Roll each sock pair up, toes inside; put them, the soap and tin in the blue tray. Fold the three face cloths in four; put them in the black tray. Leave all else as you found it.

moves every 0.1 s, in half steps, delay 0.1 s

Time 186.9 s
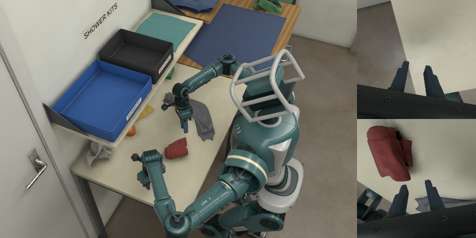C549 R511851539507597476473525593034e563801601 L472842457494600507576500565030e500785382

R574508507529516506500
R562506504524512504500
R546504503517508503500
R523502502509504500500
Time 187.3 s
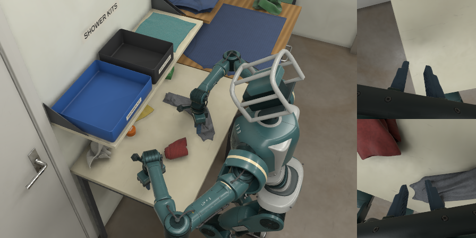C549 R526852540500600496482504598034e568798605 L473842457494600507576500565030e500785382

hold
R500500500
R500500500500500500500
hold
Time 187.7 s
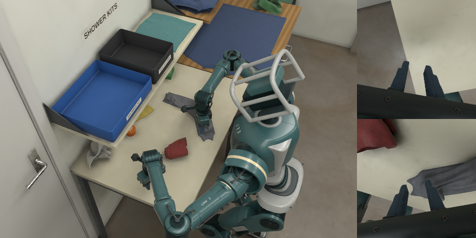C549 R529853541500600500484500599034e568798605 L472842457494600507576501565030e500785382

R502502499
R508508498e503498501
R517514499e504498500
R528524498503500501500
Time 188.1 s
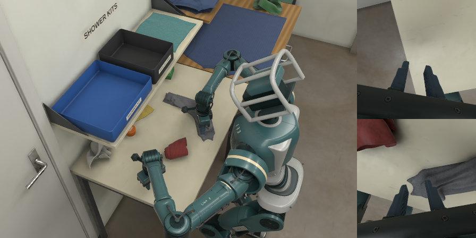C549 R530854541500600500484500599034e568798605 L472842457494600507576501565030e500785382

R534532497
R530540497503500501500
R521544497504500500500
R510540498
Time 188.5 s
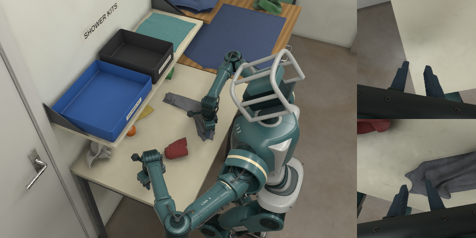C549 R536861540499600502484498599034e571801606 L473842457494600507576501565030e500784382

R502530499
R500516500
hold
hold
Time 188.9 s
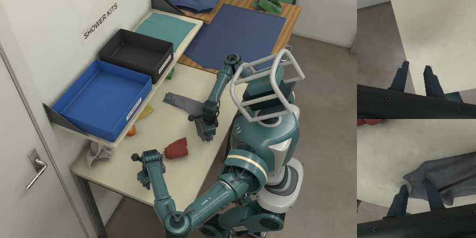C549 R537866540499600503484497599034e571804605 L473842457494600507576501565030e500784382

hold
hold
R500502500
R500504500
hold
hold
R500504500
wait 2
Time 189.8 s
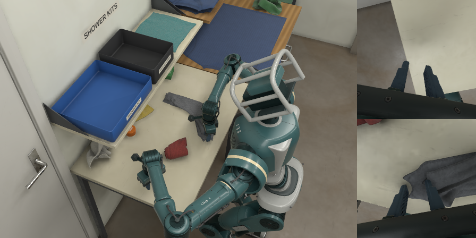C549 R537867540499600503484496599034e571804605 L473842457494600507576501565030e500784382

hold
hold
R500502500500500500496
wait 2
R500502500500500500496
hold
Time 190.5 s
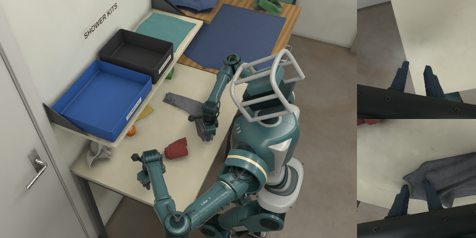C549 R537867540499600504484496599030e570804605 L473842457494600507576501565030e500784382

R500502500499500498496
hold
R499504498498500501496
hold
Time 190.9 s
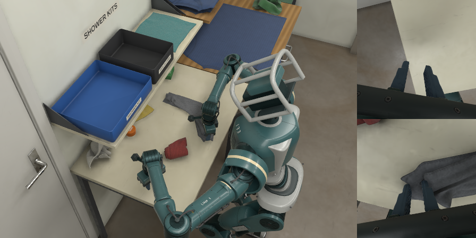C549 R537867540500600504484496599022e570804605 L473842457494600507576501565030e500784382

R500504500500500500496
hold
R500504500499500498496
hold
